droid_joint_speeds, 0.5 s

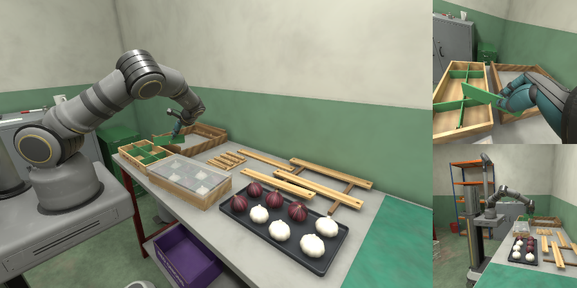R joints 39 55 58 95 6 44 -47, 477 170 892, -40 32 -86, 59 81 3, 0, tips 12 33 104, 19 43 106, 3 45 105. Torso joints 522. Base. Camera 43 -596 1204, 62 69 -38, 73 -68 -4

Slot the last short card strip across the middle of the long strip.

[-0.48, 0.18, 0.02, -0.29, -0.16, 0.32, -0.15, 1.00, 0.000, 0.000, 0.000, 0.000, 0.000, 0.000, 0.000, 0.000, 0.000, 0.000, 0.000, 0.000, 0.000]
